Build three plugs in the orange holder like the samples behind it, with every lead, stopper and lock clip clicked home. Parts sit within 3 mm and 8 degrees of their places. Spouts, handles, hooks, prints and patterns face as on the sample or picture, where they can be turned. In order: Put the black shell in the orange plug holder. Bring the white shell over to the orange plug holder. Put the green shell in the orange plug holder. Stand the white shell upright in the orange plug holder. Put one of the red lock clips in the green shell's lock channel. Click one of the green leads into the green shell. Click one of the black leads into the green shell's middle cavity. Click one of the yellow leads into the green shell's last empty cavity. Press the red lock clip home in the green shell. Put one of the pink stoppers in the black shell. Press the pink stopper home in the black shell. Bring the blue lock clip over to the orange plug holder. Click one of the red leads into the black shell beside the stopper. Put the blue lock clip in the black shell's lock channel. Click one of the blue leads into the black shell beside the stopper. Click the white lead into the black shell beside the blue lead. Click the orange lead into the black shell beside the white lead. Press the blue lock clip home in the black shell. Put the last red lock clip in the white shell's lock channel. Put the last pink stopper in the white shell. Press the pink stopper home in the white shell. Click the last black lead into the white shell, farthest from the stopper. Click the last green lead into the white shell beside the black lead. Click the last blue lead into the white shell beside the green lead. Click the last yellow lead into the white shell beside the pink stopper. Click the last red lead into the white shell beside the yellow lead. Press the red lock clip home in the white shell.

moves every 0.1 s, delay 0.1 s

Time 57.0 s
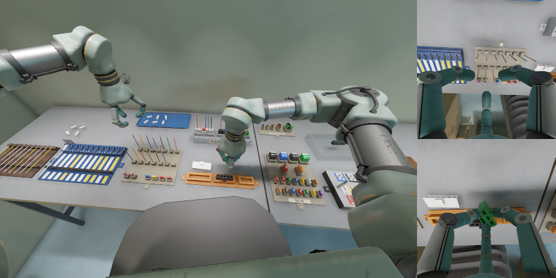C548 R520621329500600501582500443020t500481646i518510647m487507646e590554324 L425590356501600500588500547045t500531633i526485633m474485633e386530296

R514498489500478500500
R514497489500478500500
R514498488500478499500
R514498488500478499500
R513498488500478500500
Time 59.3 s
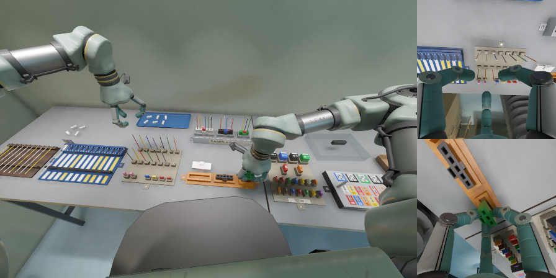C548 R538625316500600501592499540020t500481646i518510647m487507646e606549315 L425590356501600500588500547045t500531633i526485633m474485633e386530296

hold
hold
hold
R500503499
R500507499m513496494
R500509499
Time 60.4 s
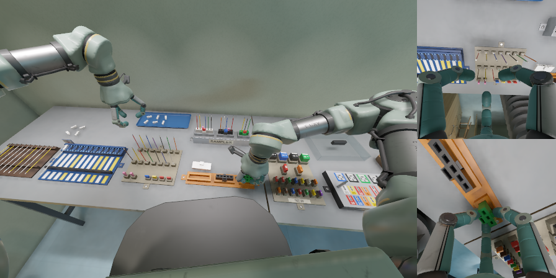C548 R538631316500600501592499540020t500481646i518510647m487507647e605552315 L425590356501600500588500547045t500531633i526485633m474485633e386530296

R500505499
hold
Ri484492492m514495493
Rt499510496i483491491m516494492
Rt499512495i481490490m517493491
Ri480489489m518493490
hold
R500500499t500509496i485492492m514494493
Rt500503499i495497498m505498498
Rt500499500i501500500m499500500
Rt500498500i502501500m498501500
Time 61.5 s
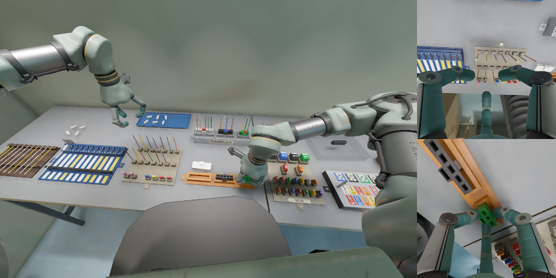C548 R538632316500600501592499540022t500481646i519511647m486507647e605553316 L425590356501600500588500547045t500531633i526485633m474485633e386530296

Rt500497500i502501500m497502500
Rt500496500i503502500m497502500
Rt500492500i505503500m490506500
Rt500494500i504502500m489507500
Ri501501500m489507500
Rm492505500
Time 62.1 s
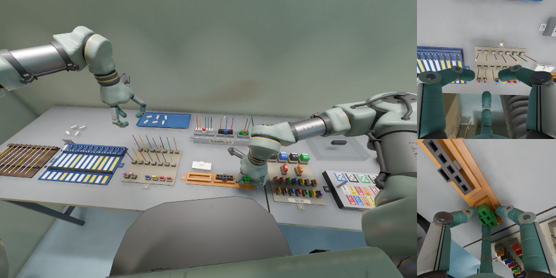C548 R538632316500600501592499540036t500473646i524514647m479512646e605553316 L425590356501600500588500547045t500531633i526485633m474485633e386530296

R501497499
R501492499t500503499i494496498m505498499
R499485500t500509498i488493495m514492496
R494477501t500514495i482489491m521488492
R487474503t500492501i509505501m495503501
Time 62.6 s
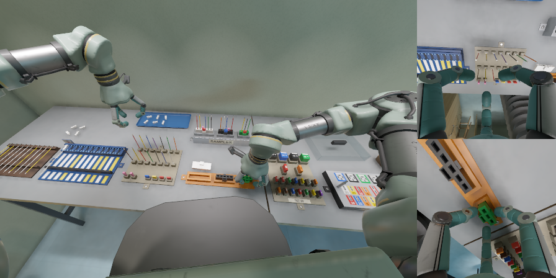C548 R538629316500600501592499540027t500478645i517510644m480512644e605551315 L425590356501600500588500547045t500531633i526485633m474485633e386530296

R473478509t500482503i519511504m484509504
R460486514
R450492518t500490501m489506502
R446493519
R444493519499501500500
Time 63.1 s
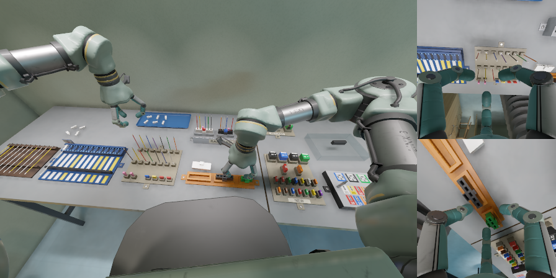C548 R522622322501600501592499540058t500463647i531518647m468518647e587547324 L425590356500600500588500547045t500531633i526485633m474485633e386530296

R444493519
R446493518 L501498498
R450495517
R460502513
R471510510
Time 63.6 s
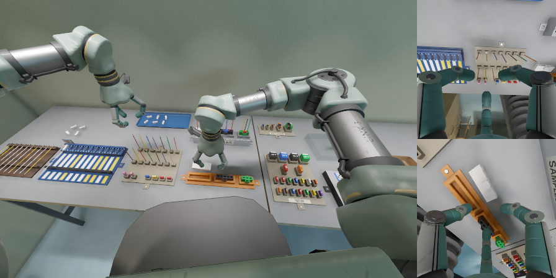C548 R498620330501600500592499539059t500462647i532519647m467519647e564547330 L425590355501600500588500547045t500531633i526485633m474485633e386530296

R485514505
R495513502
R500508500
hold
hold
